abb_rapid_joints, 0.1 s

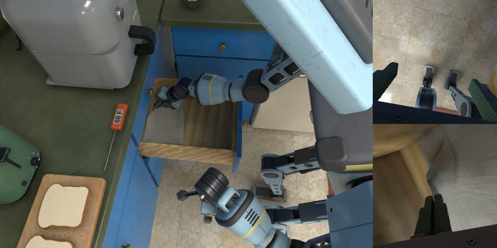R joints 52 0 16 51 9 -33 76, 646 -319 553, 67 0 -74, -73 14 -66, 2. L joints 33 9 -29 116 12 -115 34, 364 135 685, 0 0 -100, 0 -100 0, 110. Torso joints 387. Camera 376 335 1569, 10 -49 -87, -99 -12 -5
T_ROB_R: MoveAbsJ [51.9,0.1,15.5,50.5,8.9,-32.8,75.9], vmax, fine, tool0;
T_ROB_R: g_MoveTo 2.0;
T_ROB_L: MoveAbsJ [32.8,9.4,-29.2,116.1,11.6,-114.9,33.8], vmax, fine, tool0;
T_ROB_L: g_MoveTo 110.0;
Set_torso [387.1];

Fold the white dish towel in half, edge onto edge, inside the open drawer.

T_ROB_R: MoveAbsJ [51.7,-0.1,15.5,50.8,8.5,-32.6,76.1], vmax, fine, tool0;
T_ROB_R: g_MoveTo 0.0;
